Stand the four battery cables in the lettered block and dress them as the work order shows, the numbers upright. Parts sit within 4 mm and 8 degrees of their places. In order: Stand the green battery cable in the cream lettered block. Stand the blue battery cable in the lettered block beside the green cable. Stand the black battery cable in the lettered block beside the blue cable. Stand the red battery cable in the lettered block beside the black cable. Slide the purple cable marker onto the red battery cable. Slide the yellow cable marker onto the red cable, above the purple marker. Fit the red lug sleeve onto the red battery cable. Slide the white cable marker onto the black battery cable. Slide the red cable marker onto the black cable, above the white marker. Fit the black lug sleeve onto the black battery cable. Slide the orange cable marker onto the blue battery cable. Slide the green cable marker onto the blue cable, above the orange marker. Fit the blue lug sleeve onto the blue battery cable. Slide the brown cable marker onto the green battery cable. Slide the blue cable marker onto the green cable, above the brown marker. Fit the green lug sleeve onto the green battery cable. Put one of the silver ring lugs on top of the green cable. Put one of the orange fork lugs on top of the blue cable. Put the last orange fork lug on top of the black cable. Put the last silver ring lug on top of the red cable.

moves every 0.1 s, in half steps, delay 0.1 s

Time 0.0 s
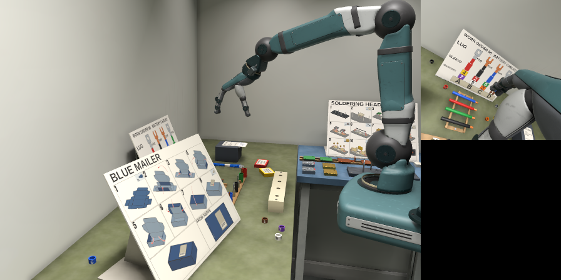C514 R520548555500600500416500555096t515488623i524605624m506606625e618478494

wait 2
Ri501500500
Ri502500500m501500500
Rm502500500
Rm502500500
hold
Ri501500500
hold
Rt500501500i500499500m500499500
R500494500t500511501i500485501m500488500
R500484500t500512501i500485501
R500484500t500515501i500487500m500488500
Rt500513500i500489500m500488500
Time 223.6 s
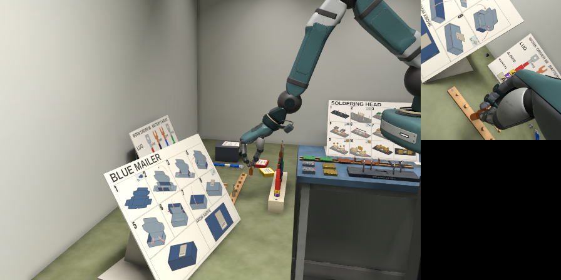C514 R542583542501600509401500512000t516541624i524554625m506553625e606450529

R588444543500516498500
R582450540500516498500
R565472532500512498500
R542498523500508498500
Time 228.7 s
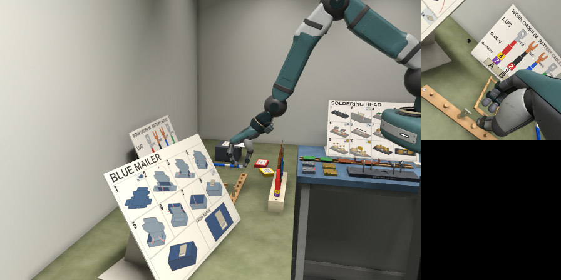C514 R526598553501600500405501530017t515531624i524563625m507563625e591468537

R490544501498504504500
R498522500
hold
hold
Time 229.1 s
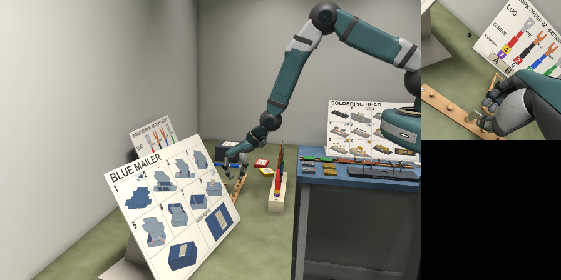C514 R524606553499600498406500533017t515531624i524563625m507563625e588473538

hold
R494514499
R490530497500498500500t500505500i500496500m500495500
R491536495
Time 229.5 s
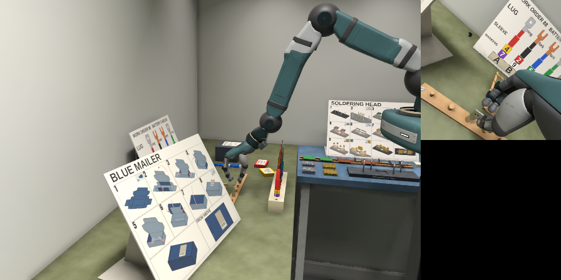C514 R523610553499600498405500532013t516533624i524561625m507560626e586476538

R496534498t500505500m500495500
R500520500t500505500i500496500m500494500
Rt499505500i500496501m500495500
Rt499505500m500494500
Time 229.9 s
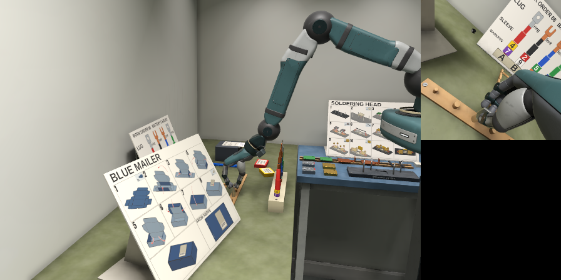C514 R522613553499600498405500532002t515539625i524557626m507554626e584480538

Rt500505500i500495500
Rt500502499i499497499m500498499
Rt501507497i499496498m499497497
Rt501512495i499496498m499495496
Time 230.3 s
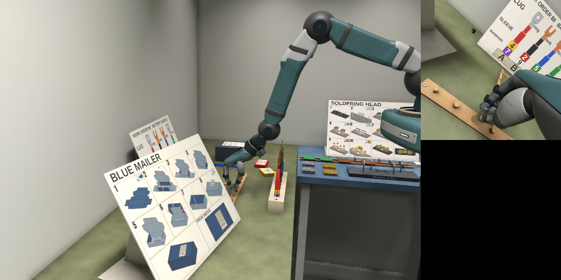C514 R522613553499600498405500532000t515539625i524554625m507553626e584480538

Rt501513495i499496498m499494497
R500496500
R500480500t501510496
R500460498t501508497
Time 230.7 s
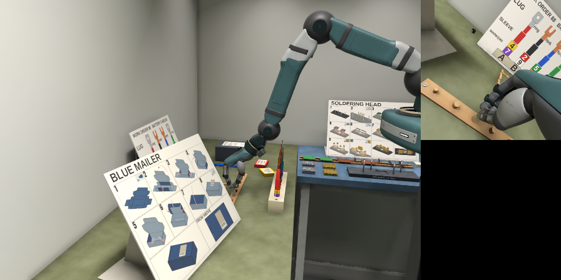C514 R522612553499600498405500532000t515541624i524554625m506553625e585479538

R509432495t500506498i499497499m500495498
R519414490
R536410482500498498500t500507498
R550416472500496498500t500509497
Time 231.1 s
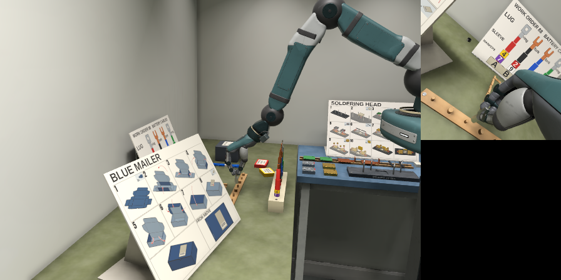C514 R528594550499600498405500531000t515540624i523554625m507553625e593465535

R563424465t500510497m499495497
R571434460500496500500i500496499m499494497
R577442459500496500500
R580446457500496498500
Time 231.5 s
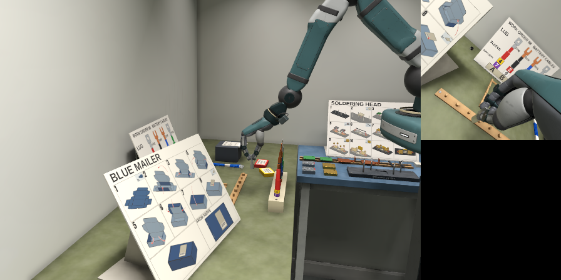C514 R541581543499600498404499529000t515540624i524554625m507553625e607450530

R580450457498494498500
R573458458500494498500
R554480468
R532502482
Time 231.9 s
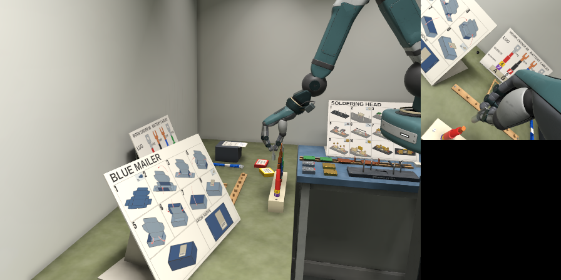C514 R556573535499600498403499525000t515540624i524554625m507553625e620440525

R513510491
R504506497500500498500
hold
R500500498500500500500
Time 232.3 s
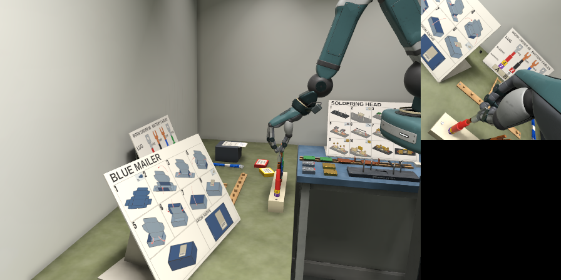C514 R558574534500600498403500525000t515540624i524554625m507553625e620440524

hold
hold
R500502500502500502500
R500506500501500506500
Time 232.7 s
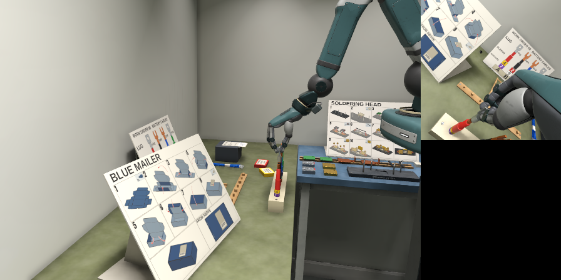C514 R557575534498600498403499525000t515540624i524554625m507553625e619441524

R500510498501500506500
R500510498501498506500
R500510500
R500510500
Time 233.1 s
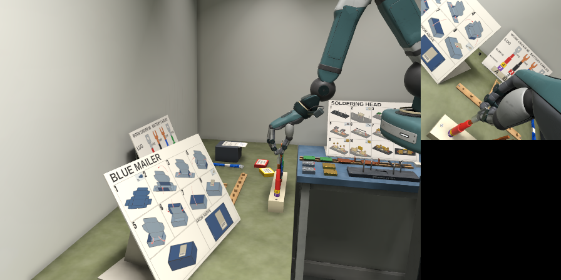C514 R557577534495600499403495524000t515540624i524554625m507553625e617442525

R498510500
R500508500500500500500
R500506500
hold
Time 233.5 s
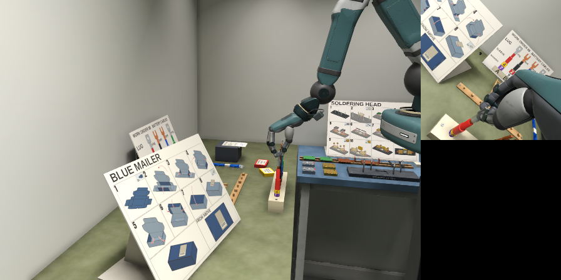C514 R557579534495600499403495524000t515540624i524554625m507553625e615443525

hold
hold
R500508502t500505498i499499499m500497498
R500516502t501500500i500499500m500499500
R500514500t500498500i500502500m500502500
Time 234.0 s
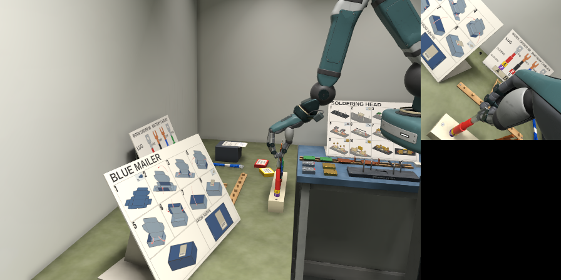C514 R557581534495600499403495524000t516539624i524555625m507553626e613445526

Rt500496500i500504500m500504500
Rt499492500i501510500m500510500
Rt500492500i500507500
Rt500495500
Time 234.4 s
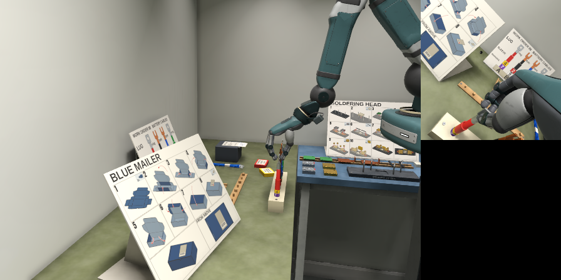C514 R557581534495600499403495524016t515532624i524562625m507562626e612445526

hold
hold
R500484500
R500464502
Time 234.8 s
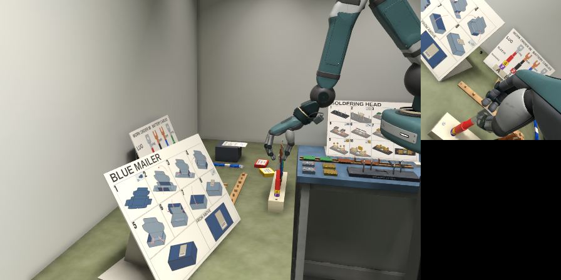C514 R557580534495600499403495524017t515531624i524563625m507563626e613444526

R503440512500504500500
R504420531500508498500
R508426555500514498500
R509448580500520498500
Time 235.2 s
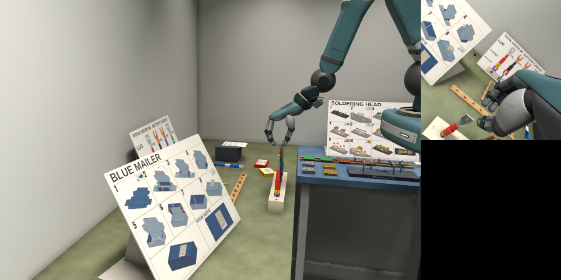C514 R558564542495600500405496531017t515531624i524563625m507563626e629437524

R510474584500522498500
R509490578500520498500t500498500i500502500m499502500
R519498579500520498500t500488500i500512500m499511500
R530498590500524498500
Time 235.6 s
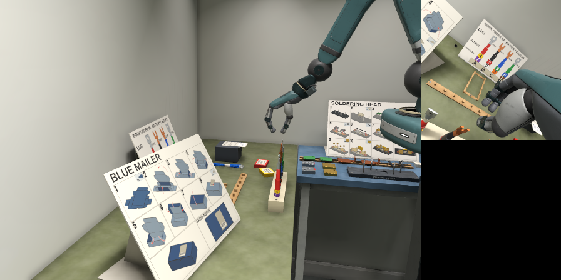C514 R560562556497600500410497544023t515528624i524566625m506566626e632436527

R547500596500526498500
R563500594500528498500
R578500586500528496500t500499500
R588498577500528496500
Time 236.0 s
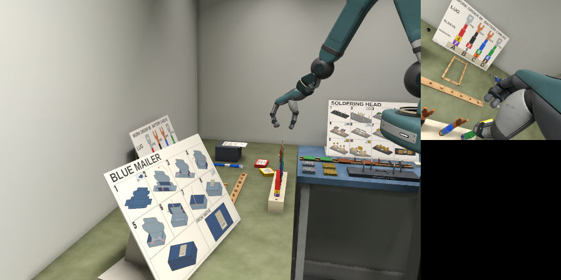C514 R572562574498600500420499561040t515519624i524575625m506574626e636435532

R592500569500528498500
R591502565500528498500
R572512551500522498500
R549524532500514498500
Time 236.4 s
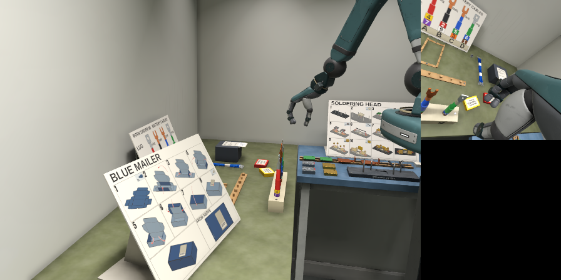C514 R590563587499600500434500575040t515519624i524575625m506574626e641435534

R526522517
hold
hold
R504500500500500500500
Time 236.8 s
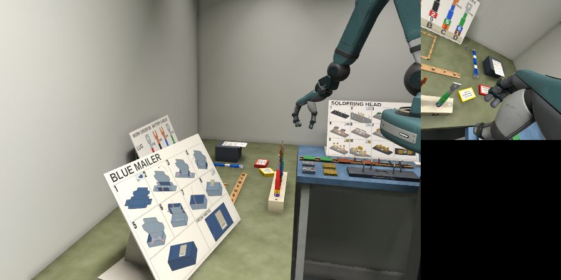C514 R592565588500600500435500576040t515519624i524575625m506574626e640435537

hold
hold
hold
hold
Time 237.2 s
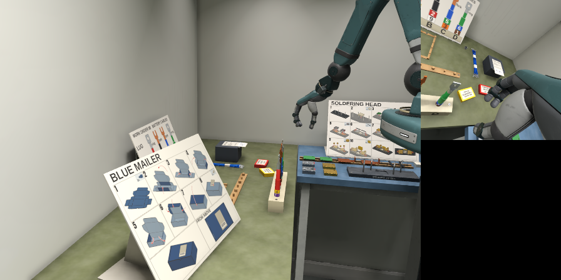C514 R592565588500600500436500576040t515519624i524575625m506574626e640435537

hold
hold
hold
hold
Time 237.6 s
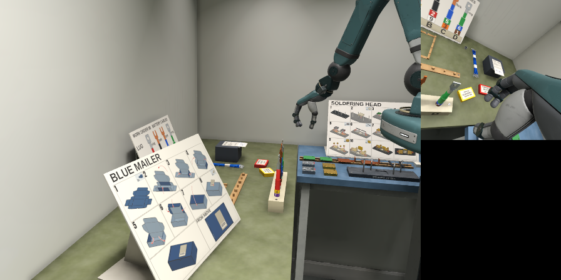C514 R592565588500600500436500576040t515519624i524575625m506574626e640435537

done
